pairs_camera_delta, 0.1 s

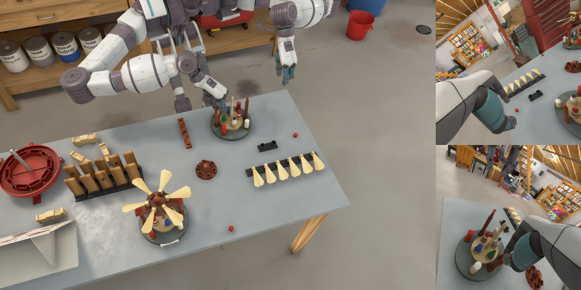R -2 -171 1480, 4 59 81, 88 36 -31, 0, tips 22 45 152, 25 63 154, 9 54 86. L 271 -288 1419, 1 60 80, -29 -77 57, 22, tips 21 -28 153, 22 -87 154, 9 -54 93. Base. Camera 1299, 0 -55 -83

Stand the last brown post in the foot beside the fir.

R: position x=+0 y=+0 z=+0 grip=+13 thumb thumb_x=-1 thumb_y=-17 thumb_z=+1 index index_x=-3 index_y=+21 index_z=+2 middle middle_x=+0 middle_y=+0 middle_z=+5 | L: position x=+0 y=+0 z=+0 grip=-1 thumb thumb_x=+0 thumb_y=+0 thumb_z=+0 index index_x=+0 index_y=+0 index_z=+0 middle middle_x=+0 middle_y=+0 middle_z=+0 | base forward=+0 left=+0 turn_left=+0.0
